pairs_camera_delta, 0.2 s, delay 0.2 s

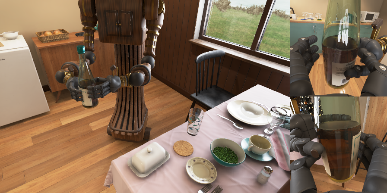R -275 -25 883, 77 36 -53, -64 39 -66, 71, tips 0 -43 145, 23 46 147, 0 46 147, -23 45 147. L -262 -48 865, -94 18 -30, -35 -52 78, 91, tips 0 55 145, 23 -53 147, 0 -53 147, -23 -54 147. Camera 715, 2 -84 -55

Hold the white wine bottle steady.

R: position x=+0 y=-3 z=-1 rotation rx=-0.1 ry=+0.0 rz=+0.0 grip=-14 thumb thumb_x=+0 thumb_y=+34 thumb_z=-9 index index_x=+0 index_y=-22 index_z=-2 middle middle_x=+0 middle_y=-21 middle_z=-3 ring ring_x=+0 ring_y=-21 ring_z=-3 | L: position x=+46 y=-12 z=+12 rotation rx=-3.3 ry=+1.8 rz=-0.3 grip=+1 thumb thumb_x=+0 thumb_y=+0 thumb_z=+0 index index_x=+0 index_y=+0 index_z=+0 middle middle_x=+0 middle_y=+0 middle_z=+0 ring ring_x=+0 ring_y=+0 ring_z=+0
